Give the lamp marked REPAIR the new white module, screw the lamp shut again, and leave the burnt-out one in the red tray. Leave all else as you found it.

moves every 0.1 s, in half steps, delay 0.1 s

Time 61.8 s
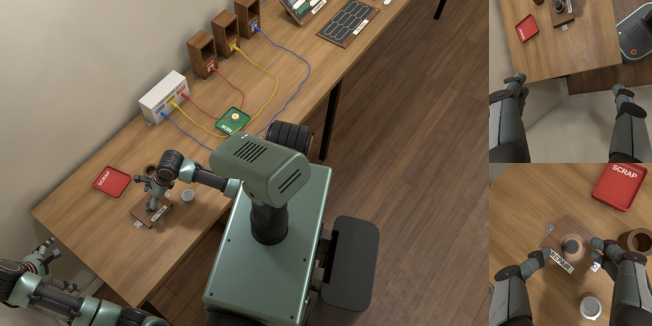C559 R402821412455589497493500600059t500462646i512537647m488538647e504782392 L360778342509590542558530424126t500575645i512426647m488426647e425755294

R489514498504500466500t500505500i500495500m500495500
R488518496503500465500t500505500i500495500m500495500
R489520498502500466500t500505500i500495500m500495500
R490518499503500467500t500505500i500495500m500495500
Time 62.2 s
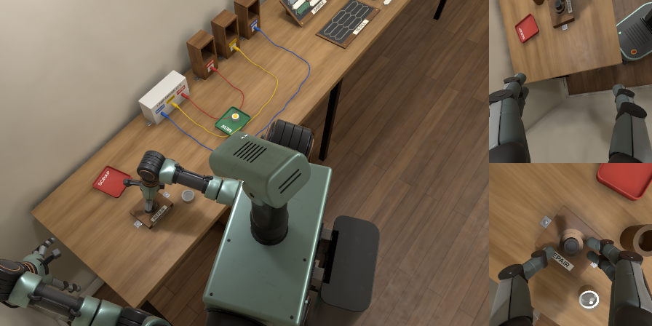C559 R400825412479598498494500600046t500468646i512531647m488531647e489778391 L360778342509590542558530424126t500575645i512426647m488426647e425755294

R494518499503500467500t500505500i500495500m500494500
R499514498504498469500t500505500i500495500m500494500
R501508497501498480500t500505500i500495500m500494500
R502504499t500505500i500495500m500494500
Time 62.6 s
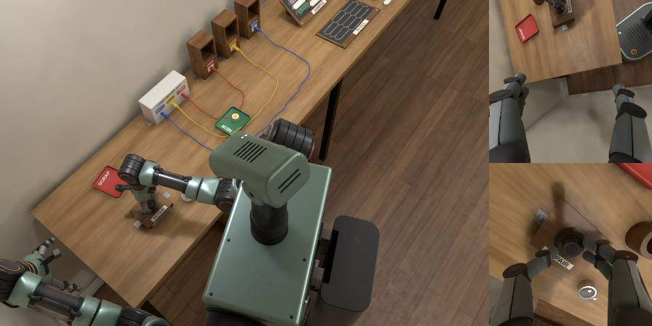C559 R399829412500600500493500600034t500474646i512525647m488525647e477773391 L360778342509590542558530424126t500575645i512426647m488426647e425755294

R503502501t500505500i500495500m500494500
Rt500505500i500495500m500494500
Rt500505500i500495500m500494500
Rt500505500i500495500m500494500
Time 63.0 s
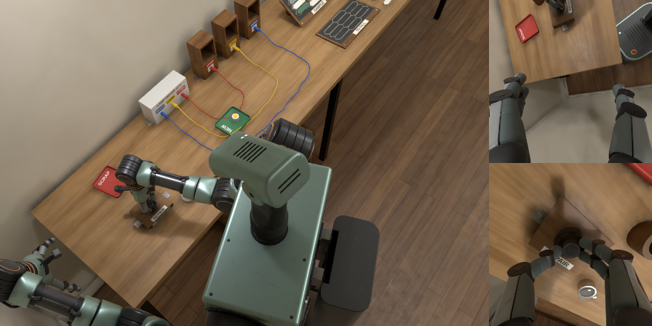C559 R399829412500600500493500600023t500479646i512520647m488519647e477773391 L360778342509590542558530424126t500575645i512426647m488426647e425755294

Rt500500499i500495500m500499500
Rt500502499i500498499m500497499
Rt500506498i500497499m500495498
R502496499t500510497i500495498m500493497
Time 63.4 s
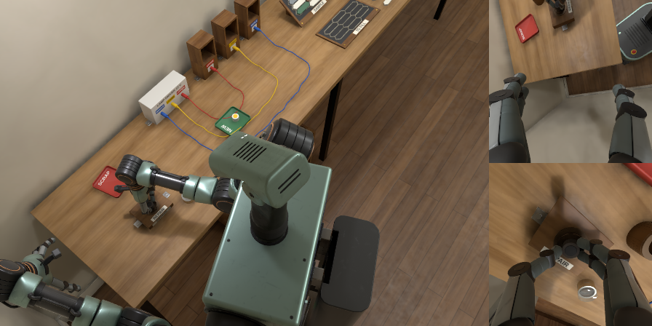C559 R399829412500600500493500600021t500479646i512518647m488517647e477773391 L360778342509590542558530424126t500575645i512426647m488426647e425755294

R502488499t500508498i500496499m500495498
R502480499i500496498
R498476501501502502500m500494498
R494476506502506506500
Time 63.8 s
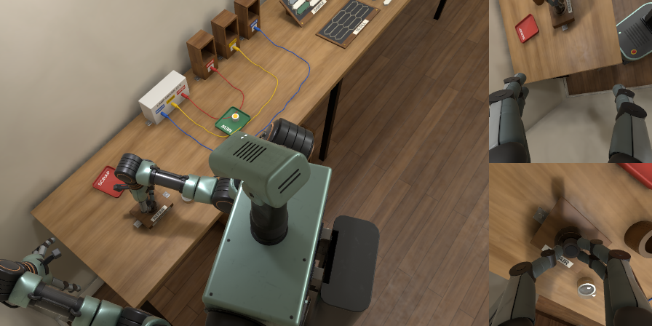C559 R399826412499600500494499600020t500481646i512518646m488517647e476773391 L360778342509590542558530424126t500575645i512426647m488426647e425755294

R483480514503510512500
R469484525506512517500
R453486538508516523500
R444490546507520529500
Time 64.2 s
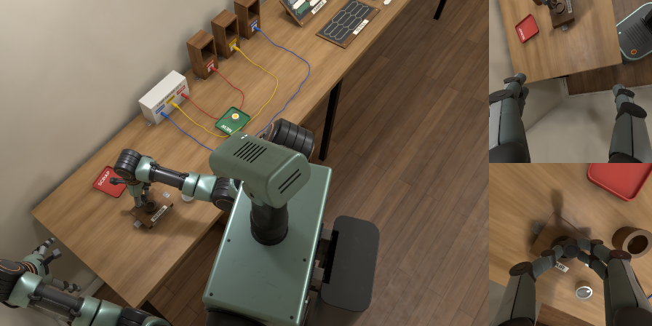C559 R390823419485599506505495600020t500481646i512518646m488517647e476773393 L360778342509590542558530424126t500575645i512426647m488426647e425755294

R437494550505520530500
R436498551505520530500
R434502550506520532500t500508498i500495499m500493498
R434508550505520533500t500509497i500494499m500492498
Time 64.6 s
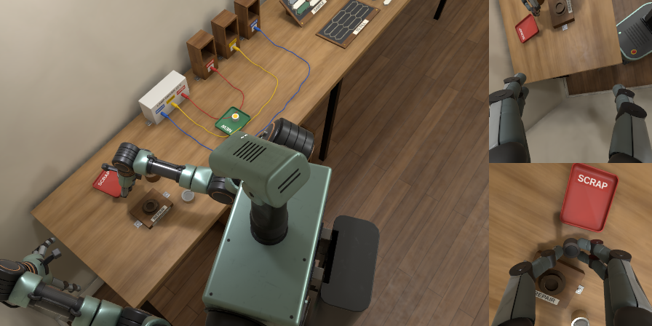C559 R375823430465593513521494598020t500481646i512518646m488517647e473770398 L360778342509590542558530424126t500575645i512426647m488426647e425755294

R441514545501518531500i500494498
R448516541501516528500i500493498m500492497
R461520532502514525500
R475524521501510521500
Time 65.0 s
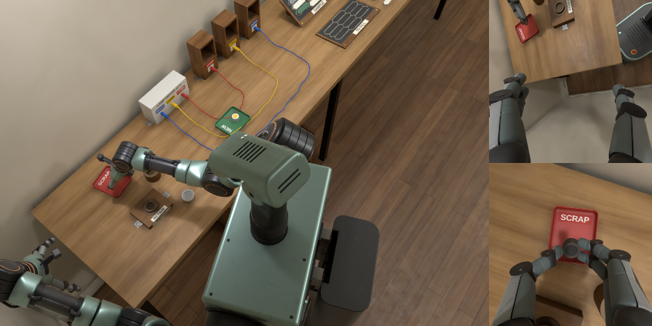C559 R365826438451586518531498595019t500481646i512518647m488517647e469767402 L360778342509590542558530424126t500575645i512426647m488426647e425755294

R489526509500506512500
R497524502500502507500
R501522497
R503516498
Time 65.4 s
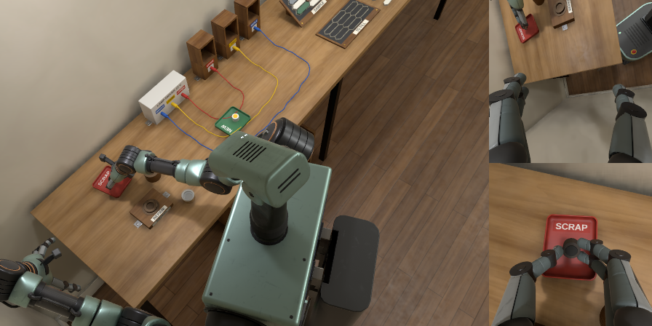C559 R363832439447582519534500594019t500481646i512518647m488517647e468766403 L360778342509590542558530424126t500575645i512426647m488426647e425755294

R502506499
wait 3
Rt500504498i500497499m500496499
R503496498t500499500i500499500m500499500
Rt500499500i500502500m500502500
Rt500498500i500503500m500503500
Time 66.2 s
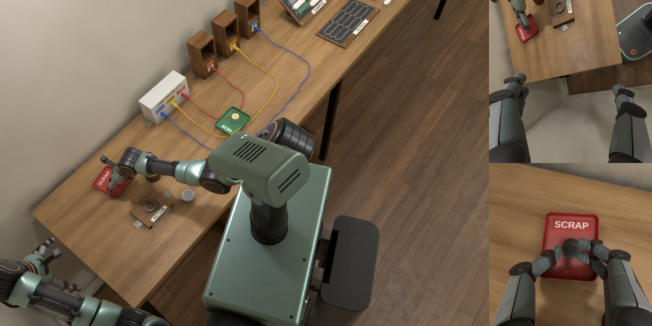C559 R363833439447582519534500594021t500479646i512518647m488518647e468766403 L360778342509590542558530424126t500575645i512426647m488426647e425755294

Rt500497500i500504500m500504500
R502492499t500492500i500508500m500509500
R502480499t500486500i500514500m500515500
R504468499
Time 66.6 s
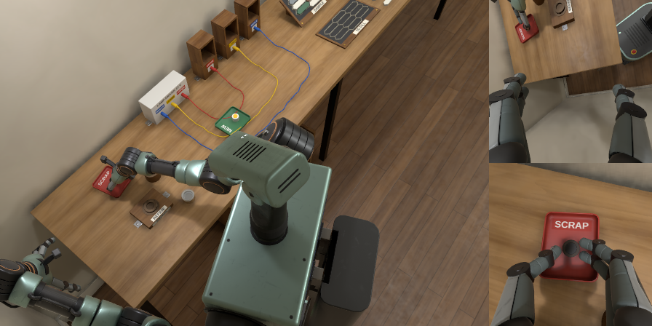C559 R363832439446582519534500594038t500472646i512526647m488527647e468766403 L360778342509590542558530424126t500575645i512426647m488426647e425755294

R508464502499502498500
R516464506498502497500
R532470520494506494500
R552476533492510491500
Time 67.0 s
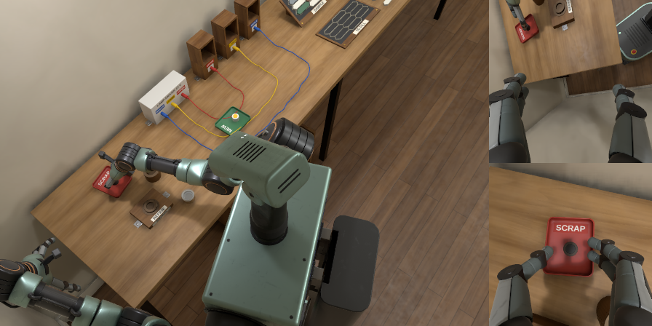C559 R365826440448583519535501594053t500464646i512534647m488535647e472768404 L360778342509590542558530424126t500575645i512426647m488426647e425755294

R572480544489512490500
R587482553488512489500
R592486557488512489500
R592486557489512490500
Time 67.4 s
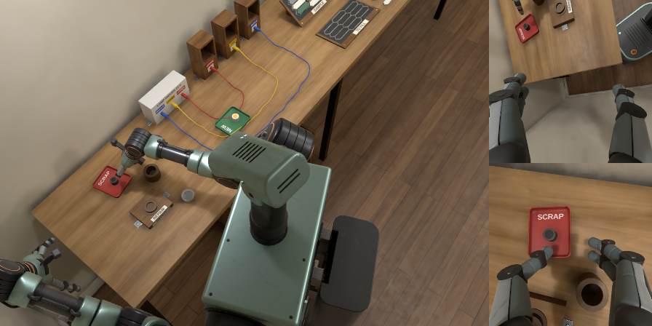C559 R381822450456588516543505590054t500464646i512534647m488535647e483771413 L360778342509590543558530424126t500575645i512426647m488426647e425755294

R591490555491512489500
R592492557491512489500
R588494555491512489500
R589494557491512489500
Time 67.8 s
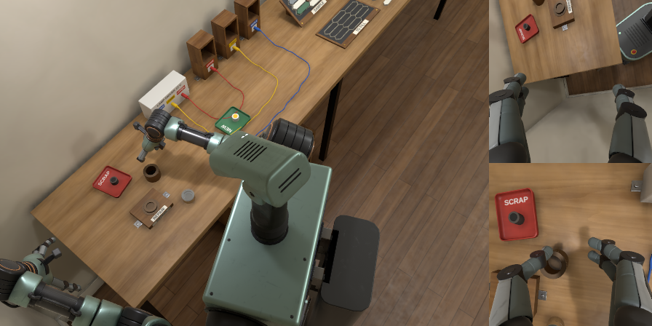C559 R400821462464592513552508585054t500464646i512534647m488535647e497769425 L360778342509590542558530424126t500575645i512426647m488426647e425755294

R592494557492512488500
R594496556492512488500
R594496556492512488500
R591496555491512489500
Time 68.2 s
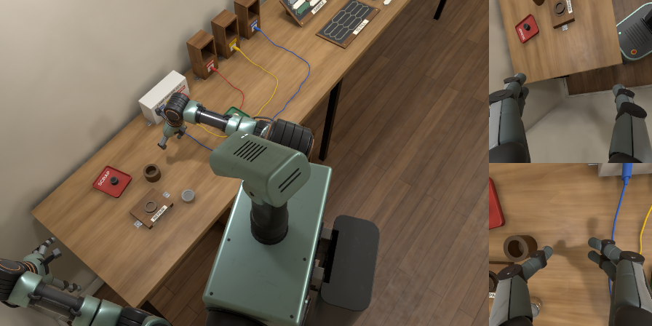C559 R422820476474596510561508579054t500464646i512534647m488535647e510763437 L360778342509590542558530424126t500575645i512426647m488426647e425755294

R591498555492512488500
R594500556492514488500
R590500554493514490500
R591500555495512489500
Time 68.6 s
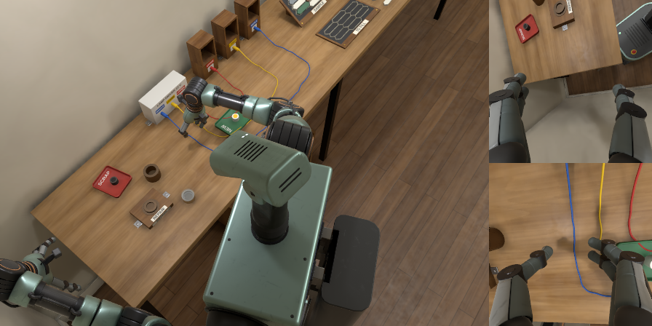C559 R441821488482598506569508572054t500464646i512534647m488535647e521753447 L360778342509590542558530424126t500575645i512426647m488426647e425755294

R594502556494512487500
R590504554494514487500
R587506553494514487500
R582508549494514487500
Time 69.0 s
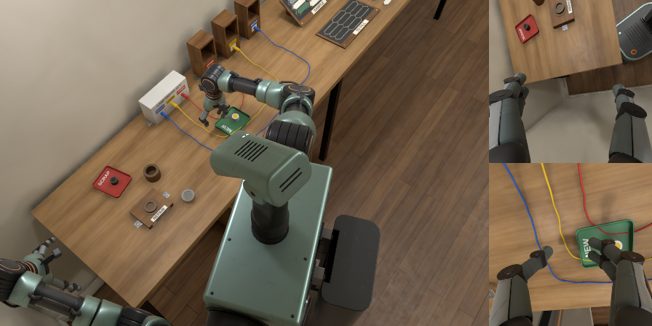C559 R458822499491600503575505566054t500464646i512534647m488535647e527744452 L360778342509590542558530424126t500575645i512426647m488426647e425755293

R568510539495512489500
R552510528498510489500
R531512515497508492500
R516512506
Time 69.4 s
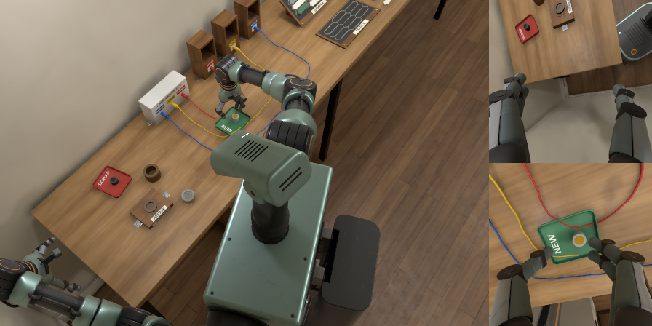C559 R471824508499600500581501559054t500464646i512534647m488535647e526744453 L360778342509590542558530424126t500575645i512426647m488426647e425755293

R507508500
R504500499502500499500
hold
hold
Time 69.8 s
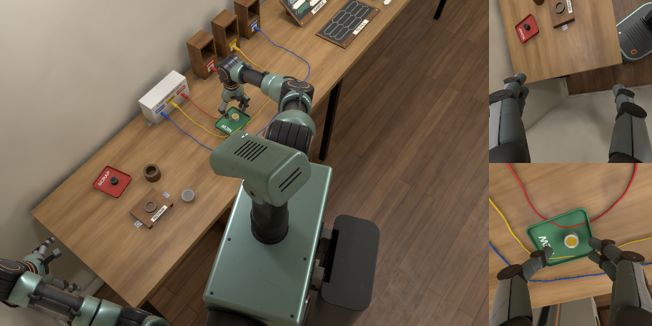C559 R473826508500600500581500558054t500464646i512534647m488535647e525745452 L360778342509590542558530424126t500575645i512426647m488426647e425755293

hold
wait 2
R501496494
hold
hold
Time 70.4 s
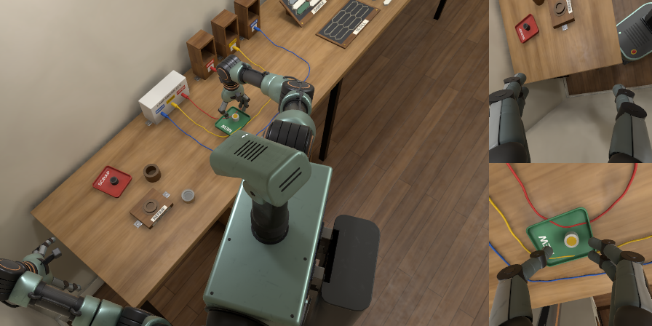C559 R473826508500600500581500558054t500464646i512534647m488535647e525744452 L360778342509590542558530424126t500575645i512426647m488426647e425755293

hold
R501504497t500505500i500495500m500495500
R499512498
R500518500t500505500i500495500m500494500
R500522500t500506500i500495500m500494500
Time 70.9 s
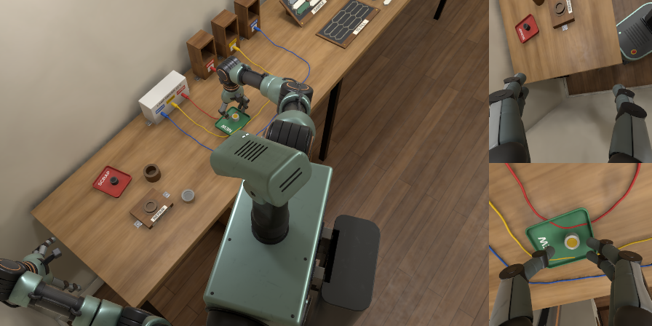C559 R472829508500600500581500558045t500468646i512530647m488531647e523746451 L360778342509590542558530424126t500575645i512426647m488426647e425755293

R499522498t500506500i500495500m500494500
R502520496t500506500i500495500m500494500
R502512496t500506500i500495500m500494500
R502508496502500499500t500506500i500495500m500494500
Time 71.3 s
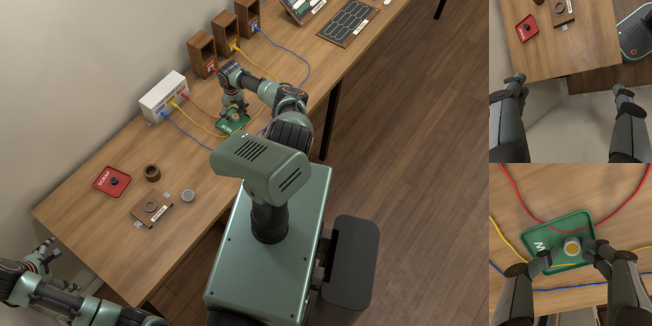C559 R472834508500600500581500558032t500475646i512525647m488524647e520749450 L360778342509590542558530424126t500575645i512426647m488426647e425755293

Rt500506500i500495500m500494500
Rt500506500i500495500m500494500
Rt500506500i500495500m500494500
R502496499t500501500i500498500m500498500
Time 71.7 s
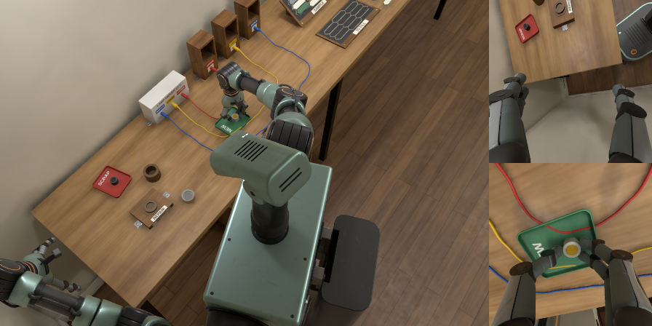C559 R472834508500600500581500558021t500481646i512520647m488518648e520750449 L360778342509590542558530424126t500575645i512426647m488426647e425755293

Rt500504498i500497499m500496498
Rt500508497i500495498m500494497
Rt500511496i500493497m500493497
R501494497
R502482496i500493498m500493498
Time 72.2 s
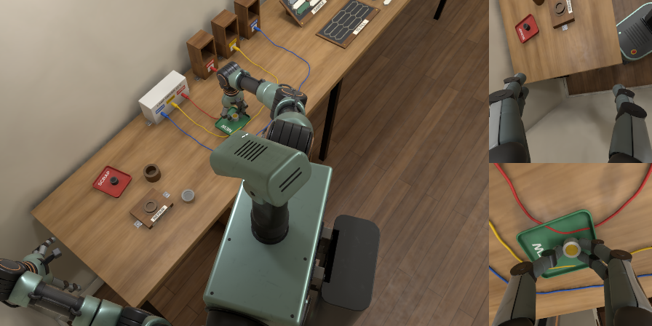C559 R472834509500600500581500558020t500482646i512519647m488517647e520750449 L360778342509590542558530424126t500575645i512426647m488426647e425755293

R501470494
R493462485501494502500
R483462470499488503500
R466464448499480503500
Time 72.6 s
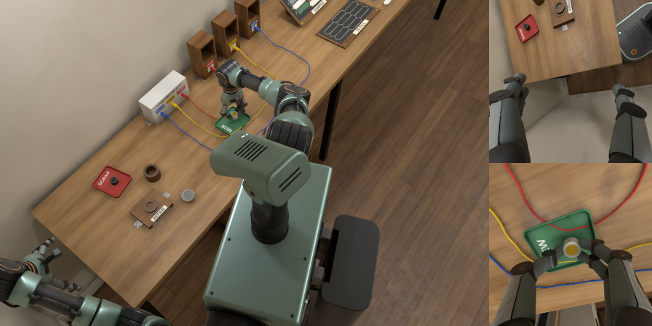C559 R471829507500600501580500561020t500482646i512520647m488518647e525746451 L360778342509590542558530424126t500575645i512426647m488426647e425755293

R450466427499476503500
R442472414499474503500
R438478409501474504500
R436484408499474506500
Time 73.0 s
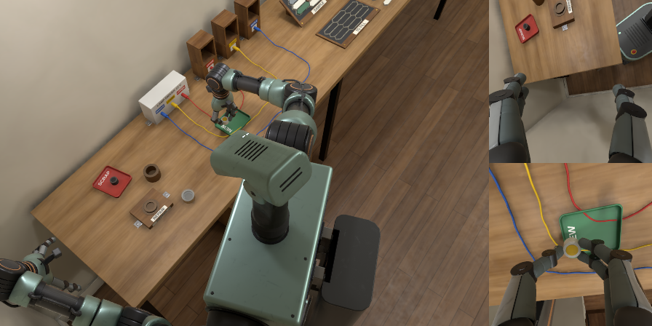C559 R460823492498600500568501574020t500482646i512520647m488518647e528747450 L360778342509590542558530424126t500575645i512426647m488426647e425755293

R437486410499476506500
R438488412501476504500
R436490408501476504500
R434492409499476503500
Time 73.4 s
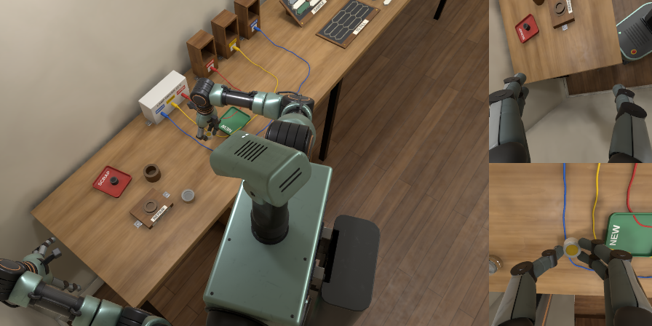C559 R446820473494600500553503585020t500482646i512520647m488518647e523757443 L360778342509590542558530424126t500575645i512426647m488426647e425755294

R436494408499476503500
R437496410502476503500
R437496410502476503500
R437496410502476503500
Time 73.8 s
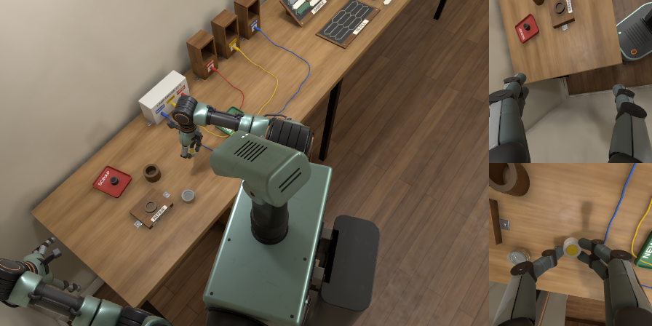C559 R431820454492600500537503593020t500482646i512520647m488518647e511769429 L360778342509590542558530424126t500575645i512426647m488426647e425755294

R437498410502476503500
R437502410503476505500
R436502408503476505500
R436504408503476505500
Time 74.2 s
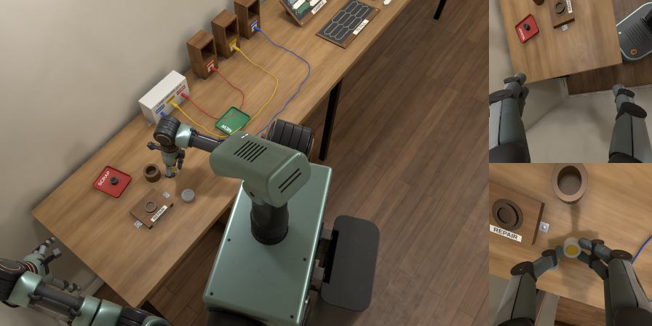C559 R418820435489599500520502598019t500482646i512520647m488518647e498777410 L360778342509590542558530424126t500575645i512426647m488426647e425755294

R441506412502474503500
R446510421502474503500
R452510433503478505500
R466512451503482505500
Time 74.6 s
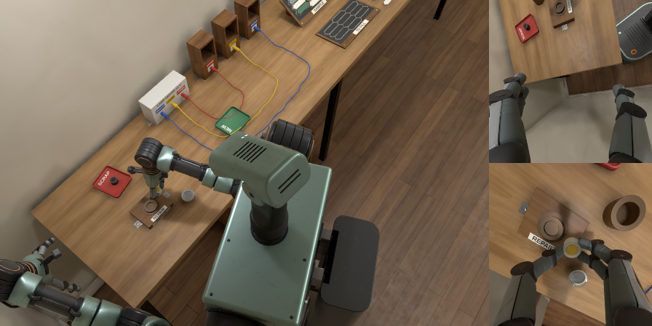C559 R405822417487599499502501600019t500482646i512520647m488518647e487778394 L360778341509590542558530424126t500575645i512426647m488426647e425755294

R478514466502486503500
R492516484
R498516494
R502510499
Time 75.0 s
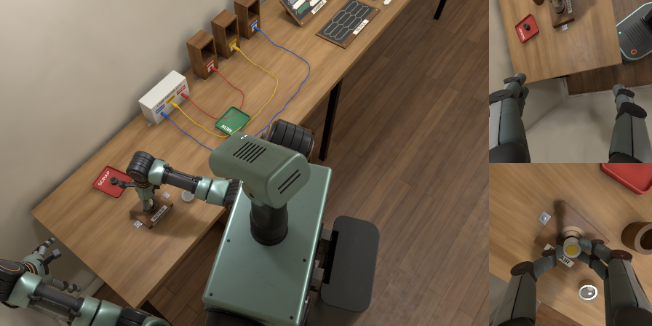C559 R400825411485599500493499600019t500482646i512520647m488518647e485777390 L360778342509590542558530424126t500575645i512426647m488426647e425755294

R503504501
hold
hold
R502498499500498500500
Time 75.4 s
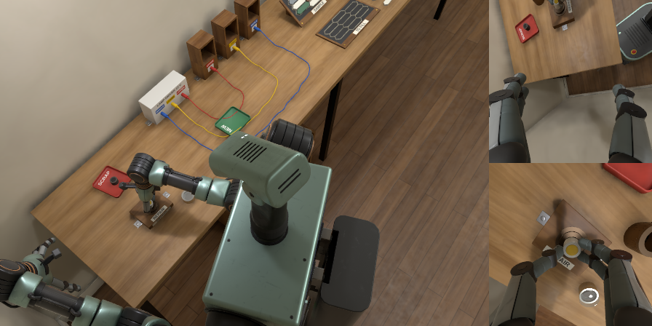C559 R400827411485599500494500600019t500482646i512520647m488518647e485777390 L360778342509590542558530424126t500575645i512426647m488426647e425755294

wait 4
R503498501
hold
hold
R503498501
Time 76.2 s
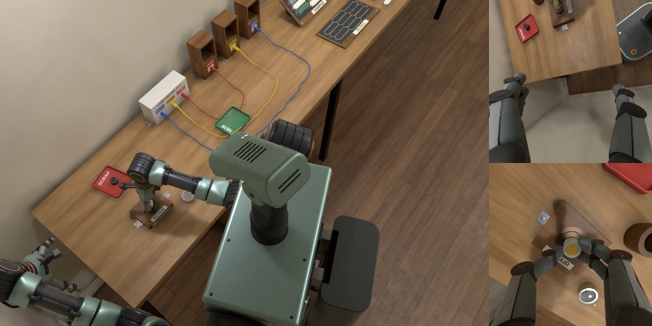C559 R400827412485599499493500600019t500482646i512520647m488518647e485777390 L360778342509590542558530424126t500575645i512426647m488426647e425755294

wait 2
R503500498
R503502498
R503504498
R503504498
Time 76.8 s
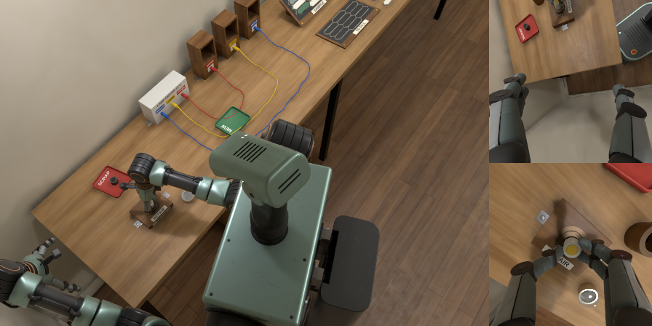C559 R401828412485599499493500600019t500482646i512520647m488518647e486777390 L360778342509590542558530424126t500575645i512426647m488426647e425755294

R503504498499500498500
R502502499499500496500
R500502500502500489500
R499502498502500484500
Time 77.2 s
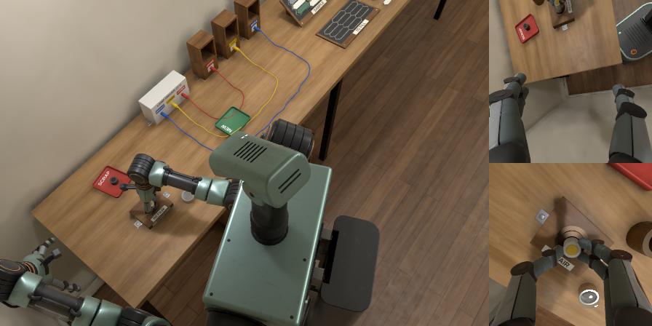C559 R401829412489599500493500600019t500482646i512520647m488517647e484777390 L360778342509590542558530424126t500575645i512426647m488426647e425755294

R497504499501500483500
R499504498501500487500
hold
R502500499501500497500
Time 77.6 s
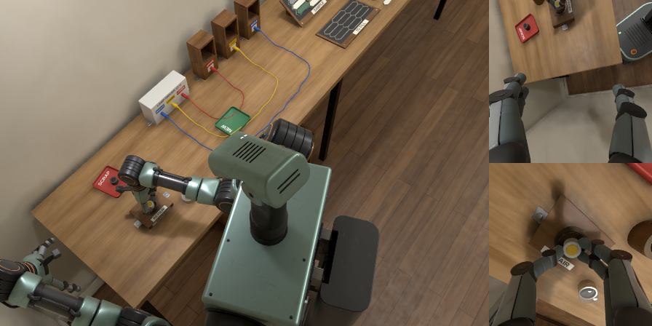C559 R400830411498600500493499600019t500482646i512520647m488517647e478774390 L360778342509590542558530424126t500575645i512426647m488426647e425755294

hold
hold
R503498501t500507497i500494498m500495498
Rt500502499i500498499m500498499
Rt500499500i500501500m500501500
